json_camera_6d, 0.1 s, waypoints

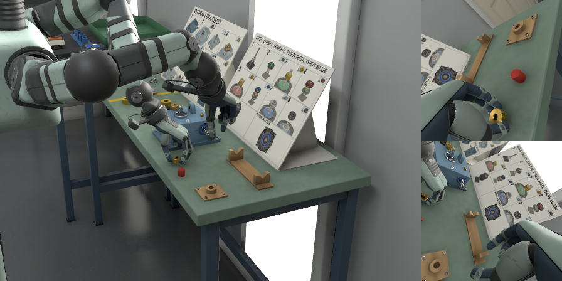R 17 -23 1307, -1 91 41, 52 -35 78, 20, tips 13 16 105, 13 62 105, 5 37 62, -9 34 55. L -94 48 1523, -1 91 41, -99 -6 10, 19, tips 13 -24 104, 20 -55 105, 5 -56 105, -9 -34 52. Base. Camera 695, 1 -91 -42
{"right": {"position": [0.017, -0.023, 1.307], "rotation": [-0.856, -0.219, 0.469, 0.518, -0.349, 0.781], "gripper": 0.020, "thumb": [0.013, 0.016, 0.105], "index": [0.013, 0.062, 0.105], "middle": [0.005, 0.037, 0.062], "ring": [-0.009, 0.034, 0.055]}, "left": {"position": [-0.094, 0.048, 1.523], "rotation": [-0.118, 0.411, -0.904, -0.993, -0.058, 0.104], "gripper": 0.019, "thumb": [0.013, -0.024, 0.104], "index": [0.020, -0.055, 0.105], "middle": [0.005, -0.056, 0.105], "ring": [-0.009, -0.034, 0.052]}, "base": [0.000, 0.000, 0.000]}

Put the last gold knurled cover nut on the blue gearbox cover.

{"right": {"position": [0.018, -0.022, 1.307], "rotation": [-0.855, -0.224, 0.467, 0.518, -0.349, 0.781], "gripper": 0.020, "thumb": [0.013, 0.017, 0.105], "index": [0.013, 0.063, 0.105], "middle": [0.006, 0.037, 0.062], "ring": [-0.009, 0.034, 0.055]}, "left": {"position": [-0.094, 0.047, 1.523], "rotation": [-0.118, 0.411, -0.904, -0.993, -0.058, 0.104], "gripper": 0.004, "thumb": [0.014, -0.036, 0.101], "index": [0.019, -0.048, 0.104], "middle": [0.005, -0.049, 0.103], "ring": [-0.009, -0.034, 0.050]}, "base": [0.000, 0.000, 0.000]}
